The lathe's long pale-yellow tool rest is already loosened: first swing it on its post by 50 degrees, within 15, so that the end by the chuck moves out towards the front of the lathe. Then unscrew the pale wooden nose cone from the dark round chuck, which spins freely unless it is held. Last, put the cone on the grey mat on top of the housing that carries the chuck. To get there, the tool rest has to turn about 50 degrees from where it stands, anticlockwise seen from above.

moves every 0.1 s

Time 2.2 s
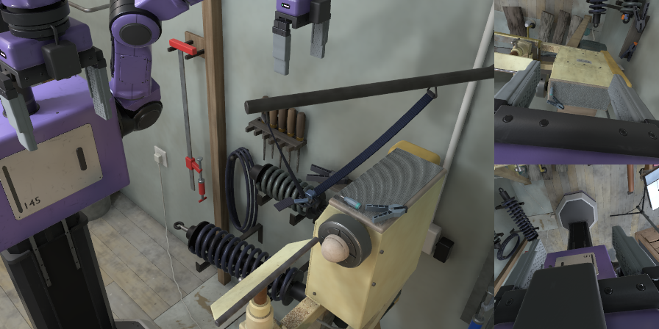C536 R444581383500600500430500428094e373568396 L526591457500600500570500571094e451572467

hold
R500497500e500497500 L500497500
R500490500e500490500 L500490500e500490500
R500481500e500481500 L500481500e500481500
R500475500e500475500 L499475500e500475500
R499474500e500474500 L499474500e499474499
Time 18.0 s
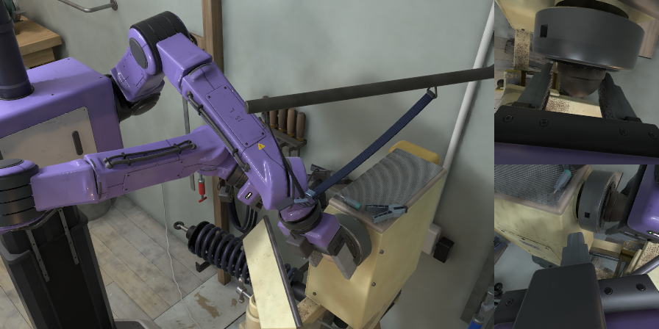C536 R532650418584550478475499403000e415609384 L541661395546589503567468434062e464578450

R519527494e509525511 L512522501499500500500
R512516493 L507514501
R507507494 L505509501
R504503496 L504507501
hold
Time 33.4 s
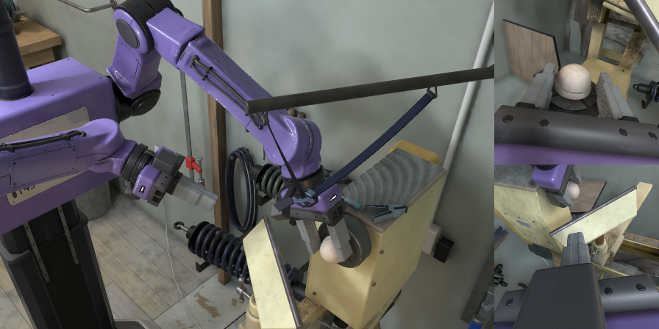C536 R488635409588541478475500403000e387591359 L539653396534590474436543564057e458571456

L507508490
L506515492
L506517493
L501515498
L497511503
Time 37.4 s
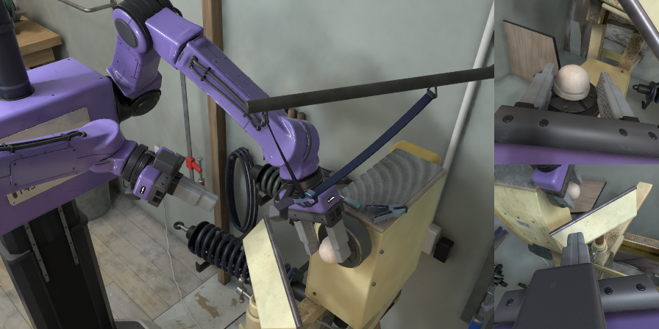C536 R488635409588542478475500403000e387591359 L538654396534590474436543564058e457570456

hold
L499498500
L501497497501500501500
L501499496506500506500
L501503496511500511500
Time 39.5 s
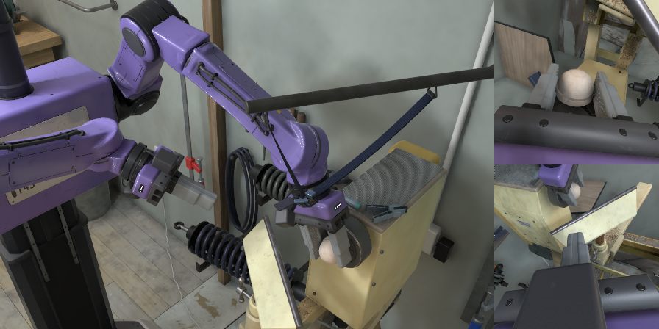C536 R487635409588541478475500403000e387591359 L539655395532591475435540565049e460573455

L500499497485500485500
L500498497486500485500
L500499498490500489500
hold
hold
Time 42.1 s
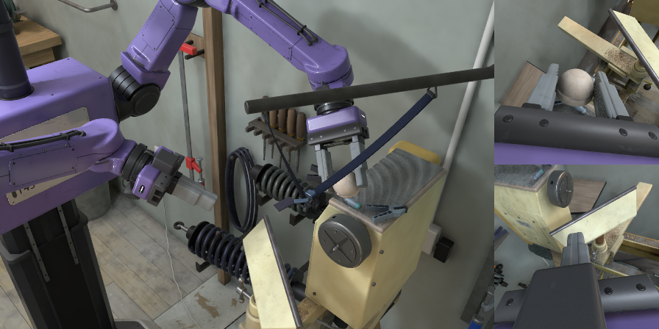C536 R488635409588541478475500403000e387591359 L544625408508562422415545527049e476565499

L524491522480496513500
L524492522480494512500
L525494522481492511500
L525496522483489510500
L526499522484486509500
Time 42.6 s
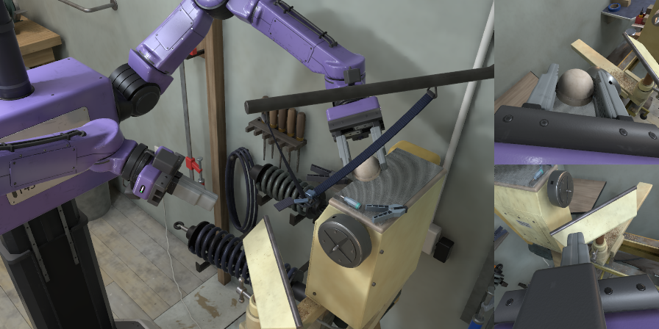C536 R488635409588542478475500403000e387591359 L555623417508540409406535506049e486576515

L526501522485484508500
L526501523485483508500
L526502523485483508500e504521528
L527502524485483509500e504523527
L526502523485483509500e504525526
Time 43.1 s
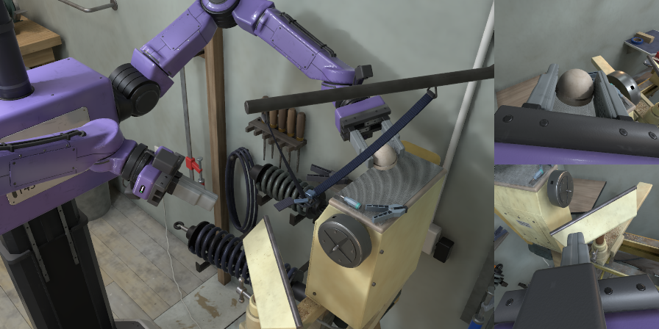C536 R488635409588542478475500403000e387591359 L566623427527521406405521477049e488584527

L526502524486483509500e503522523
L526502524486484508500e501512513
L526503524486484508500e500505506
L523508521488486507500e502508505
L518514516490488505500e504516509
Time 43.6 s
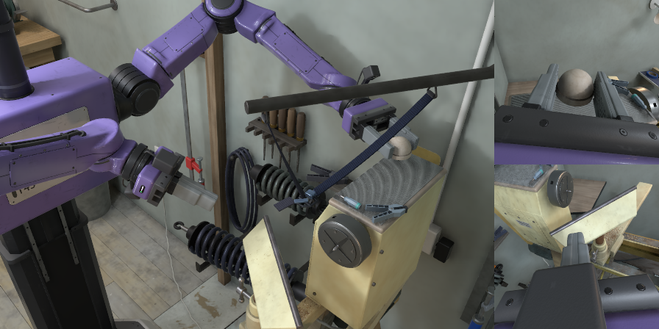C536 R488635409588542478475500403000e387591359 L576625436546508412411504454049e489590533

L511522510494492503500e507522510
L505528505
L502526502
Re501504498 L500520500
L499512500
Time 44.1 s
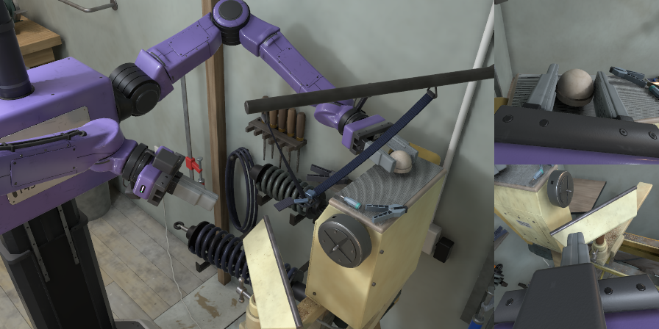C536 R488635409588542478475500403000e387591359 L579635438551505414414500449049e492598535

hold
hold
hold
hold
L500501500
L500502499
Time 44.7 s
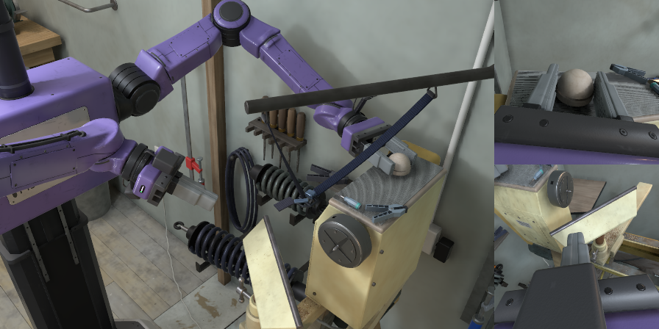C536 R488635409588541478475500403000e387592359 L579636438550505414414500449049e492599536

L500504499
L500506500
L500506501500500500523
L500505501
L500503500
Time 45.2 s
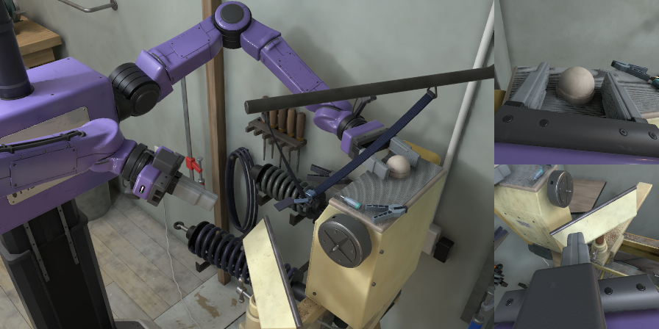C536 R488635409588541478475500403000e387592359 L579638438550505414414500450072e493601536

hold
L500501500
L499499501
L498498503
L497496504
L496494505
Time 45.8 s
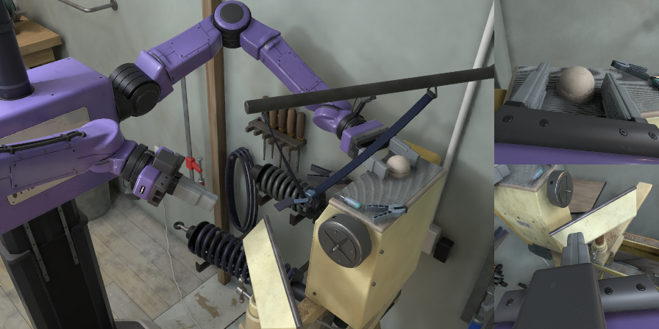C536 R488635409588542478475500403000e387592359 L578638439551505414414500449072e492600536

L496494504e496489498
L497494504e496485495
L497495505e496483493
L497495505e495483493
L497495505e495483492
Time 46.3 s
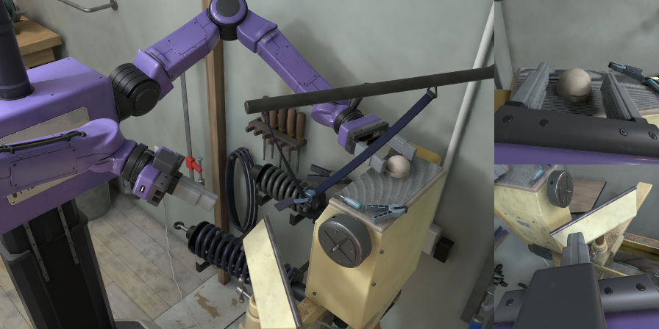C536 R488635409588542478475500403000e387592359 L577635441550505414414500449072e490595535

L497496505e495484492
L497495505e495484492
L497495505e495485492
L497495505e495485492
L497495505e495486492
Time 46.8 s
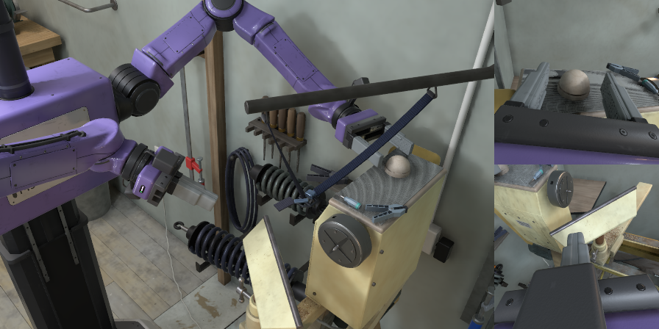C536 R488635409588541477475500403000e387592359 L576633443550505414414500450072e488588532

L497496505e495487492
L497496505e495488492
L497496505e495488492
L497496505e495488492
L496496505e495489492
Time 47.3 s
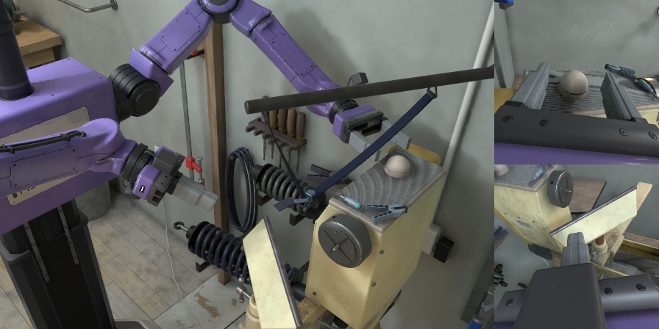C536 R488635409588541478475500403000e387592359 L574631445550505414414500450072e486583528

L496497506e495490493
L496496505e495490493
L497496506e495490493
L497496505e495491493
L497496505e495491493
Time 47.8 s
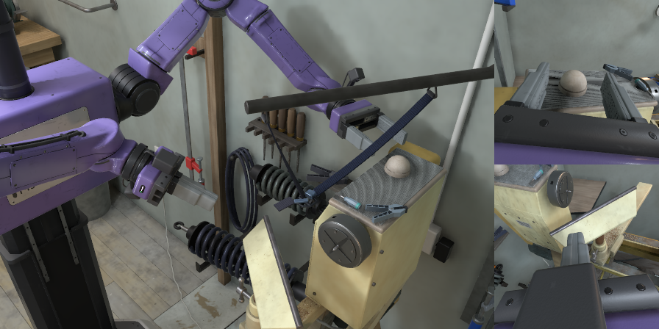C536 R488635409588541477475500403000e387592359 L573630448550505414414500450072e484578525

L497496506e495492494
L496496506e495492494
L496496506e495492494
L496496505e496492494
L497496505e496493494
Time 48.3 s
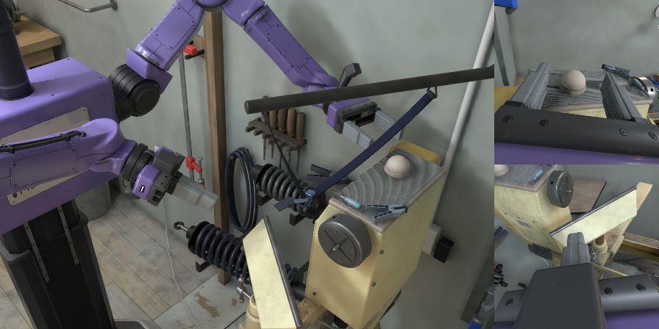C536 R488635409588541477475500403000e387592359 L571628450550505414414500450072e482575523

L497497505e496493494
L497497506e495494494
L496496505e495494494
L496496506e495494494
L496496506e496494494
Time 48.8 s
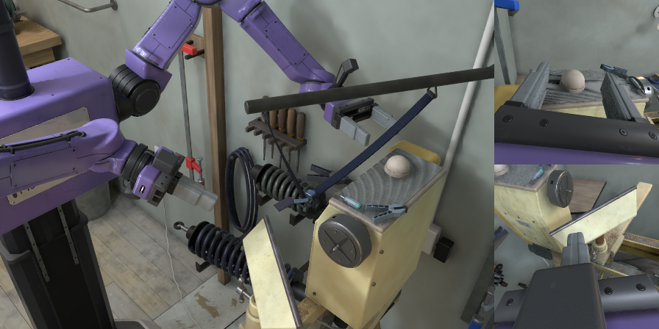C536 R488635409588542478475500403000e387592359 L570627453550505414414500449072e480572520

L496497506e496494494
L497497506e496494494
L497496506e496495495
L497496505e496495495
L496496505e496495495
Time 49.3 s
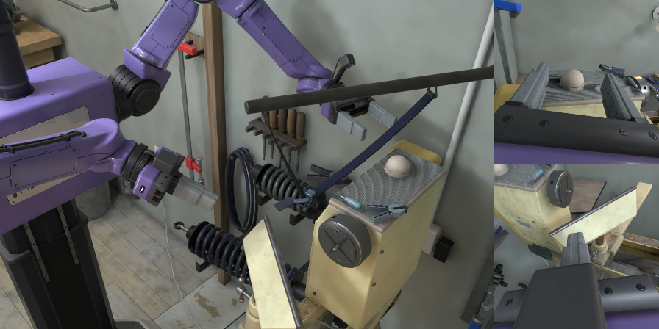C536 R488635409588542478475500403000e387592359 L569625455550505414414500450072e478570518

L496497505e496495495
L496496505e496496495
L497496506e496496495
L497496506e496496495
L497497506e496496495
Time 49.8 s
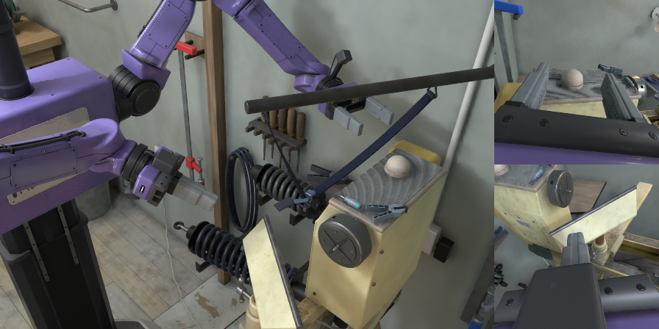C536 R488635409588542478475500403000e387592359 L567624457550505414414500449072e476568516

L496497505e496496495
L496497506e496496496
L496496506e496496496
L497496505e496496496
L497497505e496497496
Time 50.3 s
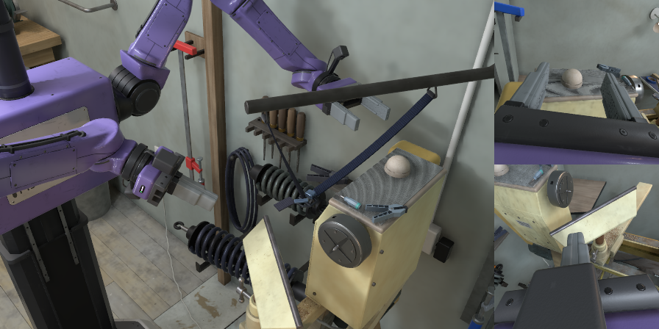C536 R488635409588541478475500403000e387592359 L566623460550505414414500450072e474566514

L497497506e497497496
L496497506e496497496
L497497504e497497496
hold
L499499501
